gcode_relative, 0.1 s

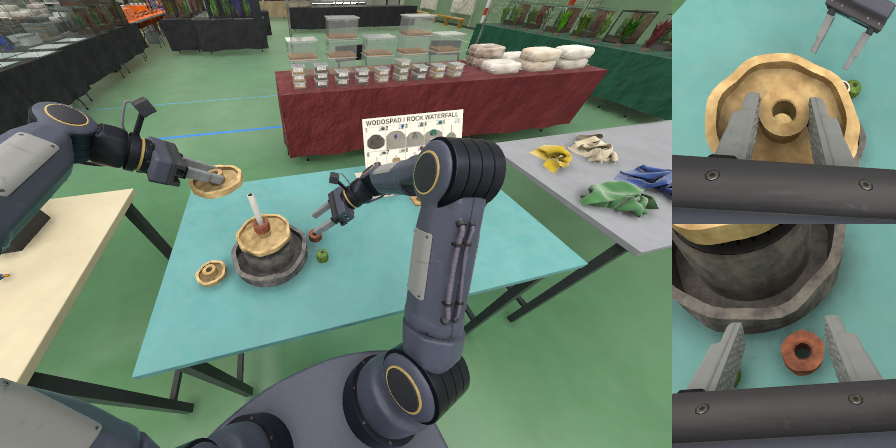R 519 -152 92, 17 75 -64, 97 -23 0, 60. L 562 74 301, 19 -74 -64, -97 -25 0, 35. Base. Head -21 47. Camera 47 -29 606, 63 -25 -73, -37 -93 0

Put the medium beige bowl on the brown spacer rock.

T1 G91 G1 X3.0 Y-6.6 Z-9.0
T2 G91 G1 X-12.9 Y-15.9 Z-3.9 A0.0 B0.0 C0.0 S25.3
